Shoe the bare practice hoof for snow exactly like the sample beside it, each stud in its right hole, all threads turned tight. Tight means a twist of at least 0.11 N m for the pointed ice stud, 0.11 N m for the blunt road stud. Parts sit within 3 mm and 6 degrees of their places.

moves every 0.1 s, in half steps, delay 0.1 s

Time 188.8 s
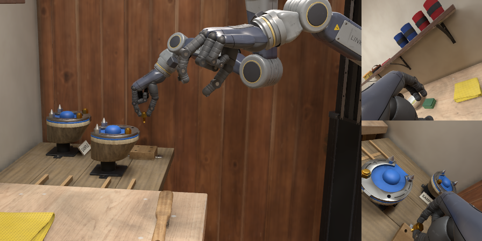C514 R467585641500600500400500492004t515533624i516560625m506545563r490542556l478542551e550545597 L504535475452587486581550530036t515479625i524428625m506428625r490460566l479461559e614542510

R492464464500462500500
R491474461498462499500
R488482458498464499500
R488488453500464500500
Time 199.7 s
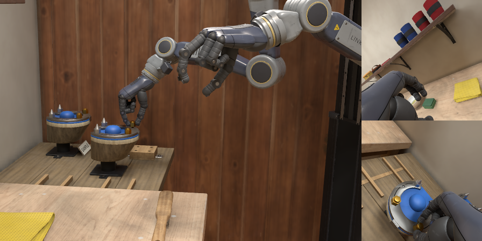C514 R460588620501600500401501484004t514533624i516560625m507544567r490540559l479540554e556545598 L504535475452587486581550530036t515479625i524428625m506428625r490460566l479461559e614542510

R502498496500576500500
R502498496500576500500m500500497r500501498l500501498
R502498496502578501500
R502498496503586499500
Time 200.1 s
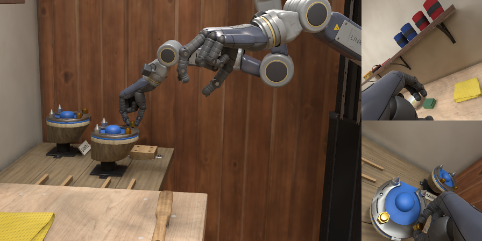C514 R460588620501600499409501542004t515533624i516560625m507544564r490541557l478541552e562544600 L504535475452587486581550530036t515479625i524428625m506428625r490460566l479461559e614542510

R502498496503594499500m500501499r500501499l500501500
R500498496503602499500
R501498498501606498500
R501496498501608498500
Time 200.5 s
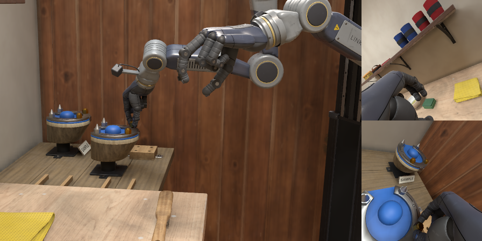C514 R460588620500600500458500591004t515533623i516560625m507545563r490542556l478542551e551545599 L504535475452587486581550530036t515479625i524428625m506428625r490460566l479461559e614542510

R501496498501610498500
R501496498501610498500
R501496498501608498500
R501496498501576498500
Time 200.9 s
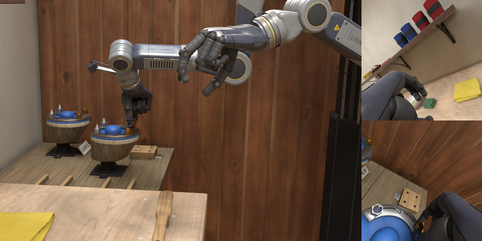C514 R460589620499600500539500592004t515533624i516560625m507545563r490542556l478542551e528542594 L504535475452587486581550530036t515479625i524428625m506428625r490460566l479461559e614542510

R501496498499530497500
hold
R501496498500500500500
hold
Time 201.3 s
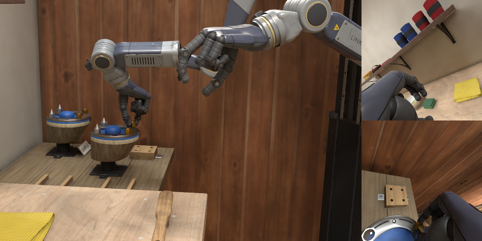C514 R460589620500600500568500574004t515533624i516560625m507545563r490542556l478542551e519539592 L504535475452587486581550530036t515479625i524428625m506428625r490460566l479461559e615542510

Rt503515495i503484494
R501496498500496500500t501507498i501492498
R501496498500488500500t500499500i499500500
R500496500500460500500t500498500i500501500
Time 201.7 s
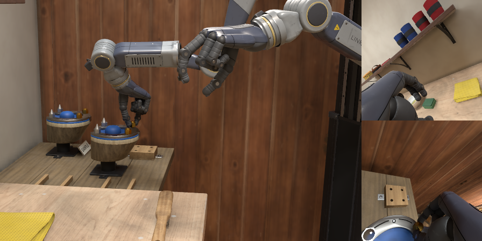C514 R460588620500600500567500574005t516533624i516561625m507545563r490542556l478542551e519539592 L504535475452587486581550530036t515479625i524428625m506428625r490460566l479461559e614542510

R500496500500424500500t500497500i500502500
R503498499500404500500t500497500i500502499
R505498498500400500500
R504498497500400500500
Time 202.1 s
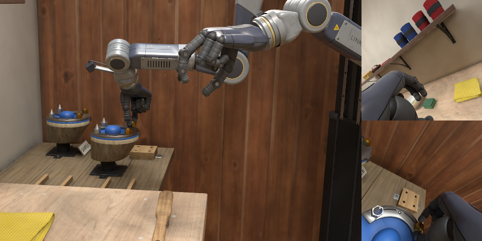C514 R460588620500600500523500597009t515530624i515564625m507545563r490542556l478542551e532543595 L504535475452587486581550530036t515479625i524428625m506428625r490460566l479461559e614542510

R503500499500398500500
R502500501500398500500
R502500501500400500500t500499500m500499503r500499502l500499501
R504500502500406500500i500501501m500499506r500497503l501498505
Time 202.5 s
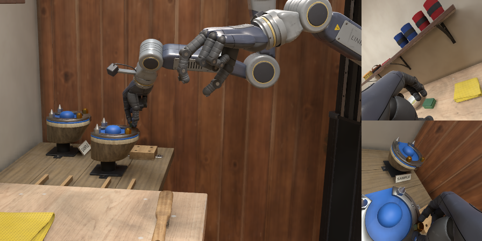C514 R460588619501600500448500585010t515530624i515565625m507545563r490542556l478542551e553545600 L504535475452587486581550530036t515479625i524428625m506428625r490460566l479461559e614542510

R504500502499414502500t500498501m500501504r500498506
R504500502497420501500m500501504
R503500504500422500500m499501503l501499502
R501500503500424500500m499500502r500500502l500499503
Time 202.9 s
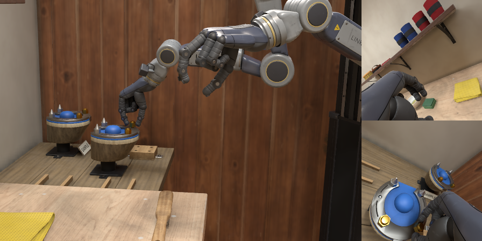C514 R460588619501600500406501534013t515528624i515566626m507545568r490540561l478540556e562544600 L504535475452587486581550530036t515479625i524428625m506428625r490460566l479461559e614542510

R502500501500422500500m500500502r500500502
R503498499500418500500m500500502r500500502l500500502
R503498499500414500500m500500502r500500502
R502500501500406500500m500500502r500500502
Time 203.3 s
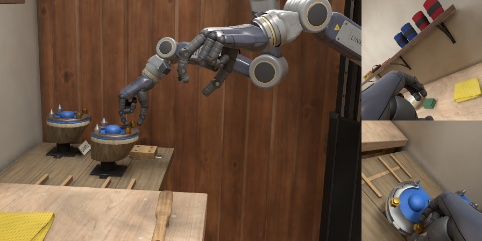C514 R460588620501600501403501475013t515527625i515566626m506545571r490540564l478539559e554545598 L504535475452587486581550530036t515479625i524428625m506428625r490460566l479461559e614542510

R502500501500400500500
R502498501498398499500
R502498501498398499500m500499501e398476524
R502498501500398500500
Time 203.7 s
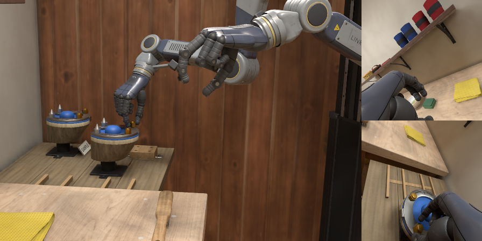C514 R460588619500600500445500416013t515527625i515566626m507545572r490540566l479539559e532543600 L504535475452587486581550530036t515479625i524428625m506428625r490460566l479461559e614542510

R503498499500398500500m500499501
R504498502500400500500m500500501
R504498502500410500500
R504498502501446498500
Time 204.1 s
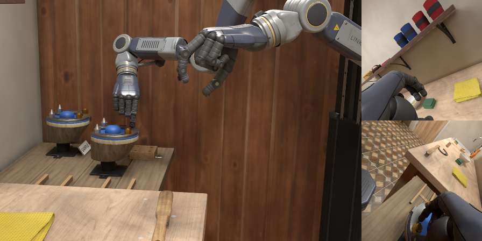C514 R460588620500600500520500402012t515527625i515566626m507544574r490540566l479539559e515537607 L504535475452587486581550530036t515479625i524428625m506428625r490460566l479461559e614542510

hold
R503498499502498501500
hold
hold
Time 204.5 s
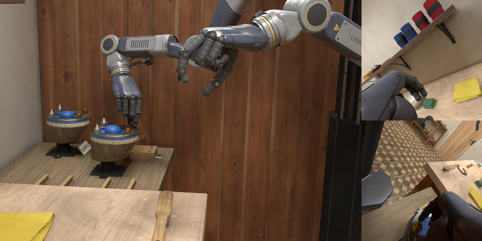C514 R460588620501600500543500410013t515527625i515566626m507544574r490540566l479539559e512535609 L504535475452587486581550530036t515479625i524428625m506428625r490460566l479461559e614542510

R503500499500502500500t500506500i500494500
hold
R503500499500504500500i501494500
R503500499499508502500t500500499i501494500
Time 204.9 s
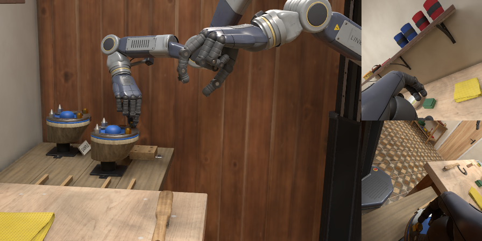C514 R460588620501600500542500409007t515531625i515562626m507544574r490540566l479539559e512535609 L504535475452587486581550530036t515479625i524428625m506428625r490460566l479461559e614542510

R503502499499518502500t500505498i501494498
R503502499500532500500t501513496i502488495m500500498r500501498l500500498
R503500499500562500500t502521493i503482492m500500497r500500497l501500497
R503500499500592500500t503521493i503482493m500500497
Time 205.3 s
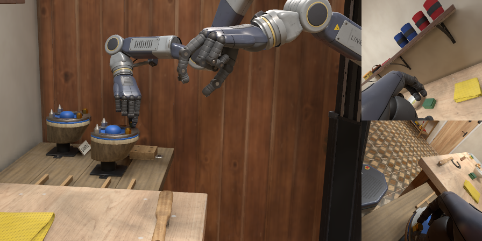C514 R460588620500600500529500404005t514532624i516559625m507544574r490540565l478539559e514536608 L504535475452587486581550530036t515479625i524428625m506428625r490460566l479461559e614542510

R503500499500606500500m500500497r500500497l501501497
R504500497502610501500m500500497r500500497
R504500497502610501500t504520493i502482493m500500497l500500498
R504500497500608500500t505520493m500500497r500500497l500500498
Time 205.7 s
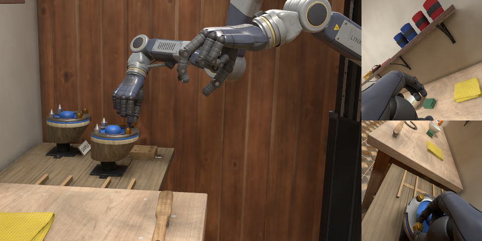C514 R460589620501600501454501411004t514533624i517559625m507544570r490540561l479540555e529543600 L504535475452587486581550530036t515479625i524428625m506428625r490460566l479461559e614542510

R504500497499600502500
R503500499502594501500m500500497r500501497l500501498
R504500497502586501500
R504500497501580503500m500500497l500501498
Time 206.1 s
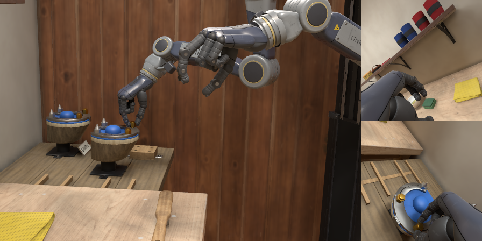C514 R460589620501600500405501469004t514533624i516559625m507544566r491540558l479540553e552545597 L504535475452587486581550530036t515479625i524428625m506428625r490460566l479461559e614542510

R502500496500576500500r499501499
R503500495500574500500
R503500495500576500500
R503500495500578500500m500501499r500501499l500501500
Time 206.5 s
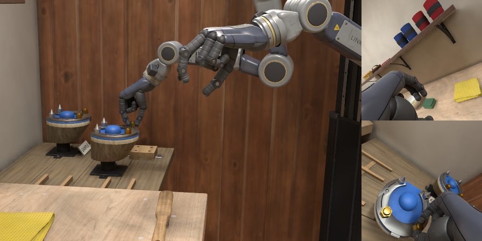C514 R460589620501600500404501528003t515534624i516560625m507544564r490541557l478541551e562544600 L504535475452587486581550530036t515479625i524428625m506428625r490460566l479461559e614542510

R502500496503586499500
R502498496503594499500
R500498496501602498500
R499500497501606498500
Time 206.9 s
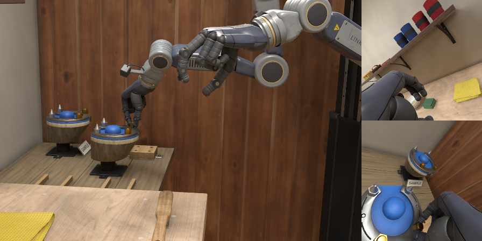C514 R460589620500600499441500581004t515534624i516560626m507545563r490542556l478542551e555545600 L504535475452587486581550530036t515479625i524428625m506428625r490460566l479461559e614542510

R501498498501608498500
R501498498501610498500
R501498498501610498500
R501498498501608498500
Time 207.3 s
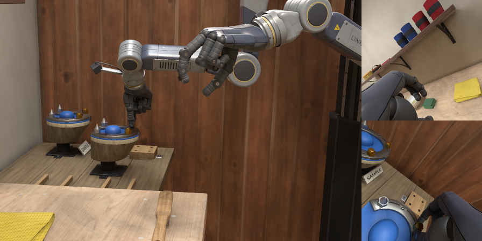C514 R460589620499600500519500598004t515534624i516560625m507545563r490542556l478542551e534544594 L504535475452587486581550530036t515479625i524428625m506428625r490460566l479461559e614542510

R501498498501576498500
R501496498499530497500
Rt504518494r500501500
hold
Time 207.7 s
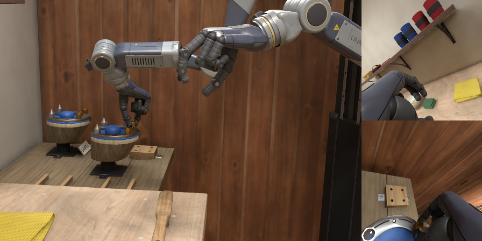C514 R460589620500600500568500574004t515534624i516560625m507545563r490542556l478542551e519539591 L504535475452587486581550530036t515479625i524428625m506428625r490460566l479461559e614542510

R501498498500500500500
hold
R501498498500498500500t501512496i502487495
R501498498500494500500t500503499i500497499
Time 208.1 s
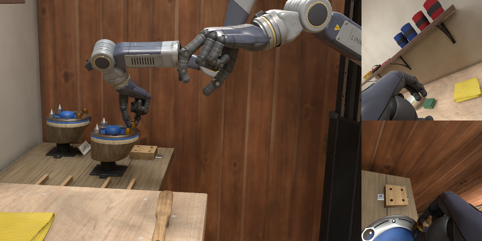C514 R460589620500600500568500573004t517534624i516560626m507545563r490543556l478542551e519539591 L504535475452587486581550530036t515479625i524428625m506428625r490460566l479461559e614542510

R500496500500478500500t500499500i500501500
R500496500500442500500t500497500i500502500
R503498499500412500500t500496500i500502500
R503498499500400500500t500495500i500503499m500500501r500499501l500500501
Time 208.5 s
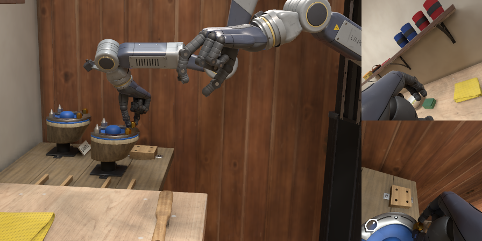C514 R460588620501600500550500587007t516533624i515564626m507545563r490543556l478542551e524541592 L504535475452587486581550530036t515479625i524428625m506428625r490460566l479461559e614542510

R503498499499398502500t499496500m500498504r500498503l501498503
R503500499500398500500m500497506r500497504l501497504
R503500499500400500500m500499505r500499506l500499504
R503500499498400499500r500499505l500499502
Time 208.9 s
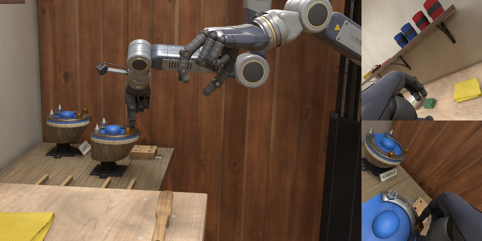C514 R460588620500600500475500597012t516528624i515566625m507543566r490541559l479540554e545545598 L504535475452587486581550530036t515479625i524428625m506428625r490460566l479461559e614542510

R504500502500402500500m499500502r500500504l500500502
R504500502499412502500m499500502
R504500502499420502500m500500502r500500502l500500502
R501500503500422500500m500500502
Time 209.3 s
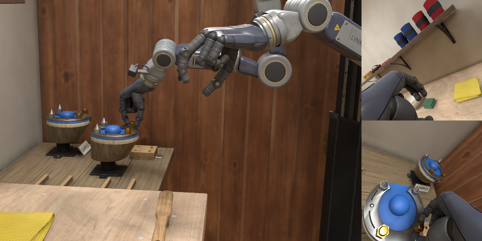C514 R460588619501600500416501555012t516527624i515567625m506543570r490540564l478540557e560545600 L504535475452587486581550530036t515479625i524428625m506428625r490460566l479461559e614542510

R503500504500424500500m500500502l500500502
R502500501500424500500m500500502
R502500501500422500500m500500502l501500501
R502498501499418502500
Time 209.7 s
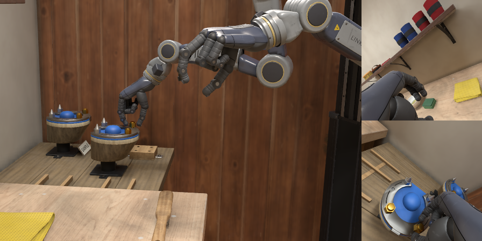C514 R460588620501600501400501500012t516527624i515567625m506543572r490540566l478540559e559545599 L504535475452587486581550530036t515479625i524428625m506428625r490460566l479461559e614542510

R502498501499410502500m500501502
R503500499500402500500
R503498499500400500500
R502498501500398500500
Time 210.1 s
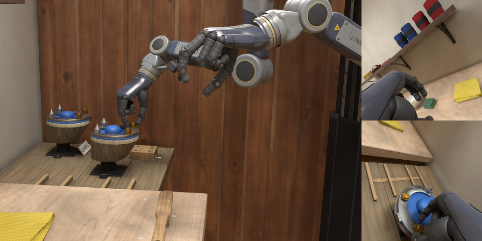C514 R460588619500600500422500437013t516527624i515567625m507543574r490540566l479540559e541545597 L504535475452587486581550530036t515479625i524428625m506428625r490460566l479461559e614542510

R502498501501398498500
R504498502501398498500
R504498502501398498500
R504498502500398500500
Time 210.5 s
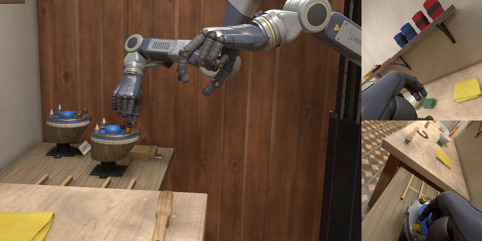C514 R460588619500600500489500401013t516527624i515567625m507544574r490540566l479540559e521540604 L504535475452587486581550530036t515479625i524428625m506428625r490460566l479461559e614542510

R504498502500422500500
R503498499500464500500
hold
hold
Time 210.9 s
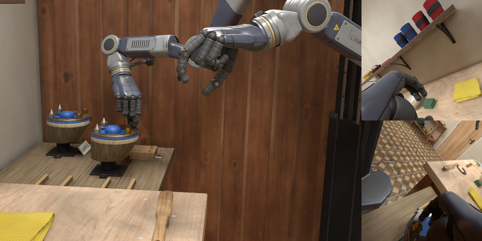C514 R460588620500600500542500409013t516527624i515567625m507544574r490540566l479540559e512535609 L504535475452587486581550530036t515479625i524428625m506428625r490460566l479461559e614542510

R502500501500510500500t500503500i500497500
R502502501500518500500i500496500
R502502501500516500500t499503500
R502500501502512501500t499503500i500496500
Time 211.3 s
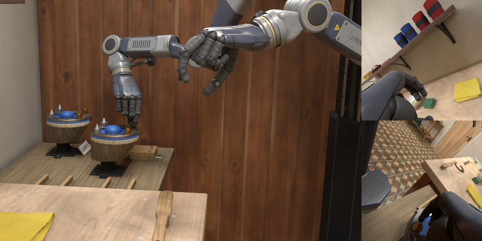C514 R460588620500600500537500407010t516529624i515565625m507544574r490540566l479540559e513535609 L504535475452587486581550530036t515479625i524428625m506428625r490460566l479461559e614542510

R503498499502518501500i500496500
R504500497500532500500t500503500i500496500
R503500499500562500500t500499500i500499500
R501500498500590500500t501506498i501494498m500500499r500500499
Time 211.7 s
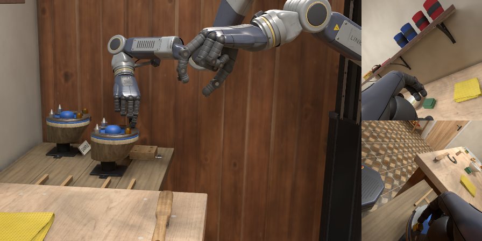C514 R460589620501600500521500402006t514531624i515561625m507544574r490540566l479540559e515537607 L504535475452587486581550530036t515479625i524428625m506428625r490460566l479461559e614542510

R503500499499604502500t502514496i502487495m500500497r500500497l500500498
R503498499502606501500t503520493i503482493
R503498499502606501500t503519494m500500497r500500497l501500497
R504498497499606502500m500500497r500500497
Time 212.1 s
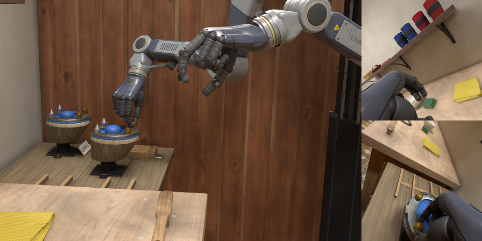C514 R460589620501600501449501414004t514532624i516560625m507544572r490540563l479540558e530543600 L504535475452587486581550530036t515479625i524428625m506428625r490460566l479461559e614542510

R504498497499600502500m500500497r500500497l501500498
R504498497500592500500m500500497r500500497l500500498
R504498497500586500500m500500497r500500497l500500498
R502498496502580501500
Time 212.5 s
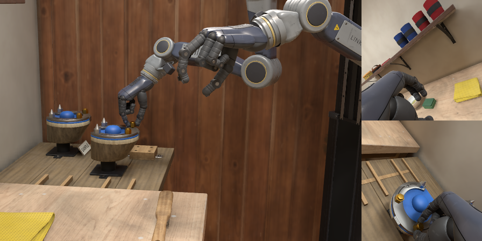C514 R460589620501600500404501474004t514533624i516560625m507544569r491540560l479540555e553545597 L504535475452587486581550530036t515479625i524428625m506428625r490460566l479461559e614542510

R502498496502576501500i503482493m500500497r500501498l500501498
R502498496502576501500
R502498496500576500500m500500497l500501498
R502498496500578500500t504517494r499501499
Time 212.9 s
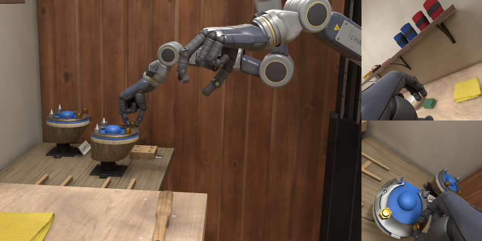C514 R460589620501600500406501533004t514533624i516560625m507544565r491540558l479541552e562544600 L504535475452587486581550530036t515479625i524428625m506428625r490460566l479461559e614542510

R500498496503586499500
R500498496503598499500
R500498496503604499500m500501499r500501499l500501499
R499498497501606498500
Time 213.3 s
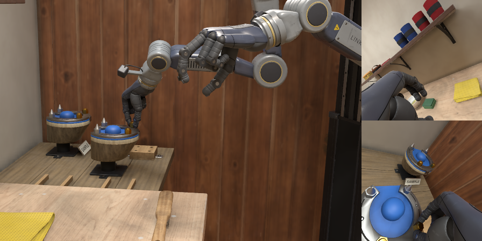C514 R460589620500600499446500584004t515533624i516560625m507544563r490541557l479541551e554545600 L504535475452587486581550530036t515479625i524428625m506428625r490460566l479461559e614542510

R499496497501606498500
R499496497501608498500
R498496499501608498500
R500496500501602498500
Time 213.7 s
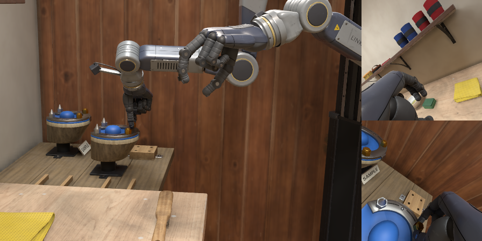C514 R460589620499600500524500597004t515534624i516560625m507545563r490542556l478542551e533543594 L504535475452587486581550530036t515479625i524428625m506428625r490460566l479461559e614542510

R501496498501566498500
hold
hold
hold
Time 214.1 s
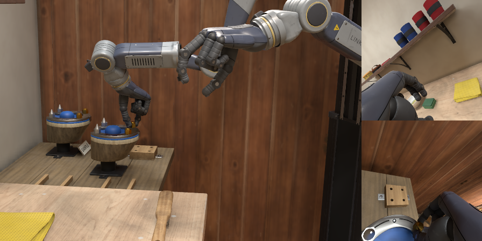C514 R460589620500600501568500573004t515534624i516560625m507545563r490542556l478542551e520539591 L504535475452587486581550530036t515479625i524428625m506428625r490460566l479461559e614542510

R500496500500494500500t502514496i502485495r500501500
R498496499500482500500t501505498i501494498
R500496500500450500500t500499500i500501500r500499500
R500496500500416500500t500498500i500501500r500499500
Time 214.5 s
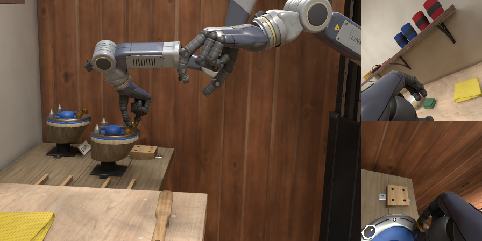C514 R460589620500600500563500578004t516534624i515561625m507545563r490543556l478542550e521539591 L504535475452587486581550530036t515479625i524428625m506428625r490460566l479461559e614542510

R501496498500400500500t500496500i500502500
R503498499500398500500i500502500
R503498499500400500500i500501499
R503500499500400500500m500500501l500500501
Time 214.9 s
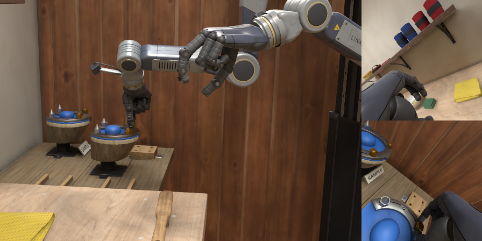C514 R460589620500600500498500600010t516530624i515564626m507545563r490542556l478542550e539545596 L504535475452587486581550530036t515479625i524428625m506428625r490460566l479461559e614542510

R503500499500398500500t500499501i500501500m500499505r500499504l500499503
R503500499500400500500t500498501m500498507
R504500502500410500500m499500505r500499507l501498505
R504500502500418500500t500499500m499500504l500499503
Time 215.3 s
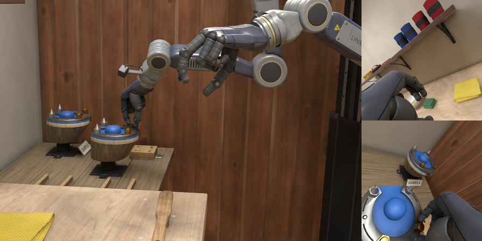C514 R460589619501600500429500570011t515528624i515566625m507544567r490541559l478541553e558545600 L504535475452587486581550530036t515479625i524428625m506428625r490460566l479461559e614542510

R504500502498422499500m499501504r500500504l501498503
R503500504498424499500m500500502l501499503
R501500503499426502500m500500502r500500502
R502500501499422502500m500500502l500500502
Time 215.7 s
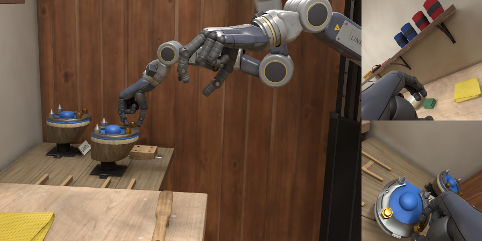C514 R460589620501600500401501517013t515527624i515566625m506544572r490540564l479539557e561545599 L504535475452587486581550530036t515479625i524428625m506428625r490460566l479461559e614542510

R503498499500416500500
R503498499500412500500m500500502l500500501
R502500501500406500500i499500500
R502498501500400500500
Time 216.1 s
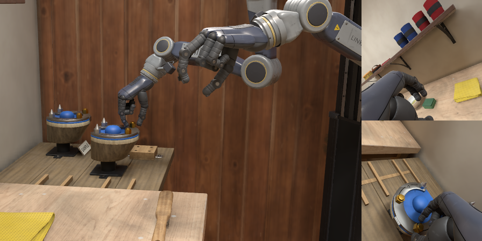C514 R460589620501600500410501456012t515527624i515566625m506544573r490540566l479539559e548545597 L504535475452587486581550530036t515479625i524428625m506428625r490460566l479461559e614542510

R502498501500398500500
R502498501500398500500
R504498502500398500500
R504498502501398498500
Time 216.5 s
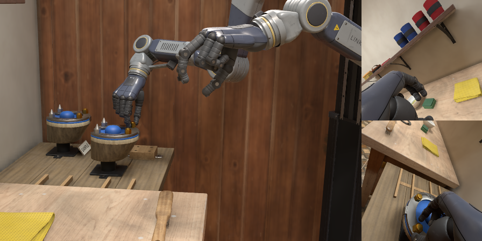C514 R460589620500600500466500406012t515527624i515566625m506544574r490540566l479539559e526542601 L504535475452587486581550530036t515479625i524428625m506428625r490460566l479461559e614542510

R504498500501398498500
R502498501500414500500
R502498501500456500500
R503498499500488500500
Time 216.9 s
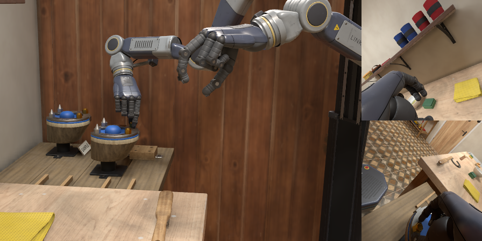C514 R460589620500600500538500407012t515527624i515566625m506544574r490540566l479539559e512535609 L504535475452587486581550530036t515479625i524428625m506428625r490460566l479461559e614542510

hold
hold
R503500499500502500500t500505500i501495500
R503500499500504500500
